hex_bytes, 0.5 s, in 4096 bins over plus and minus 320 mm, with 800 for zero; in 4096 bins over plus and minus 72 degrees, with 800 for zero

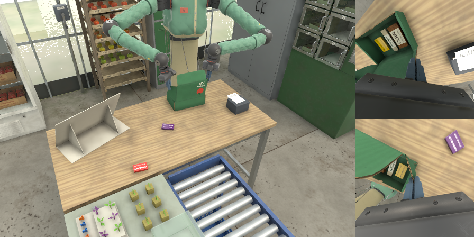R -56 942 1492, 22 98 -1, -49 10 -87, 2. L 213 941 1603, -15 98 -16, 96 10 -28, 2. Base. Camera 1135, 0 63 78, 100 0 0

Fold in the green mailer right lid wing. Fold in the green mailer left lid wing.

7ED7018306848C3BAAFFF80E70483168D73C461FFA800800800
